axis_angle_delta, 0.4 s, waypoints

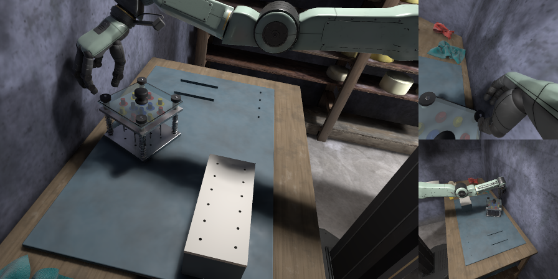R 891 60 1084, 4 5 -100, 64 77 7, 42, tips 20 25 148, 31 87 150, 8 87 149, -14 48 80. Base. Camera 547 664 1493, 5 -75 -66, -98 -17 12

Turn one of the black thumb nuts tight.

position: 0.1 0.1 -3.5; rotation: -0.41 -0.91 -0.07 0.5; gripper: 4.2; thumb: 0.0 0.0 0.0; index: 0.0 -0.1 0.0; middle: 0.0 0.0 0.0; ring: 0.0 0.0 -0.1
base: 0.0 0.0 0.0
